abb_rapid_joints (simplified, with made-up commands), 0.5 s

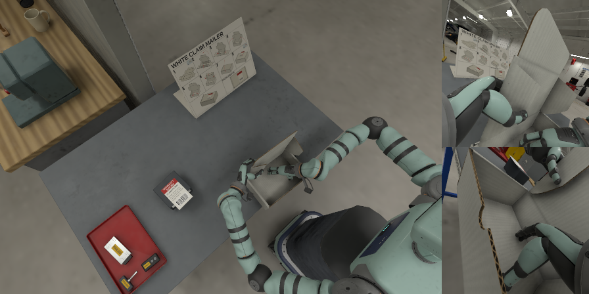R joints 82 37 -77 108 61 -78 89, 493 32 813, 3 1 -100, 85 52 3, 81, tips 12 -8 102, 18 89 104, 4 89 105. L joints 45 38 -11 87 125 -68 34, 569 113 945, -30 -90 -32, -93 36 -13, 19, tips 13 -22 103, 17 -54 105, 3 -52 104. Torso joints 175. Base. Camera 462 416 1887, 27 -24 -93, -65 -76 0
T_ROB_R: MoveAbsJ [82.3,36.6,-77.3,108.5,60.8,-77.7,89.1], v10, fine, tool0;
T_ROB_R: g_MoveTo 80.6;
T_ROB_R: Set_thumb [12.4,-7.9,101.7];
T_ROB_R: Set_index [18.1,88.9,104.0];
T_ROB_R: Set_middle [3.7,88.9,105.5];
T_ROB_L: MoveAbsJ [44.6,37.6,-11.2,87.0,125.0,-68.5,33.7], v10, fine, tool0;
T_ROB_L: g_MoveTo 18.8;
T_ROB_L: Set_thumb [12.8,-21.8,103.2];
T_ROB_L: Set_index [17.4,-54.0,104.7];
T_ROB_L: Set_middle [3.4,-52.5,103.8];
Set_torso [174.9];
Set_base [0.0,0.0,0.0];

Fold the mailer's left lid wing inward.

T_ROB_R: MoveAbsJ [81.5,36.0,-77.9,107.0,60.5,-77.2,88.9], v20, fine, tool0;
T_ROB_R: g_MoveTo 80.5;
T_ROB_R: Set_thumb [17.3,-6.8,102.0];
T_ROB_R: Set_index [17.7,88.6,104.1];
T_ROB_R: Set_middle [0.7,90.4,106.0];
T_ROB_L: MoveAbsJ [42.6,39.8,-9.6,88.5,127.6,-69.9,33.7], v50, fine, tool0;
T_ROB_L: g_MoveTo 43.9;
T_ROB_L: Set_thumb [12.8,-7.5,104.1];
T_ROB_L: Set_index [17.5,-68.9,105.1];
T_ROB_L: Set_middle [3.3,-68.3,104.7];
Set_torso [174.0];
Set_base [-0.1,-0.1,0.0];
